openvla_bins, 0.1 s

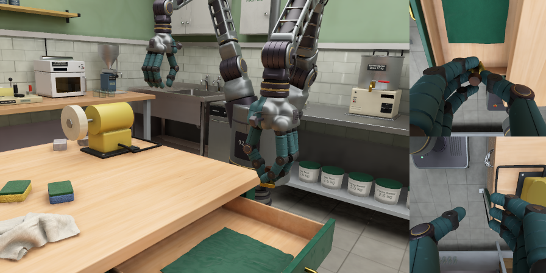R -210 -273 1626, -3 97 24, -63 17 -76, 56, tips 0 -44 232, 37 41 235, 0 41 235, -37 41 235. L 196 107 1007, -3 97 24, -78 -18 60, 15, tips 0 18 231, 37 -9 233, 0 -25 235, -37 -9 233. Camera 1308, 4 -97 -24

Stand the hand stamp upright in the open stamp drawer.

128 128 128 128 128 128 71 128 128 128 128 128 128 128 128 128 128 128 128 139 141 127 128 128 128 0 128 128 128 128 128 128 128 128 128 128 128 128
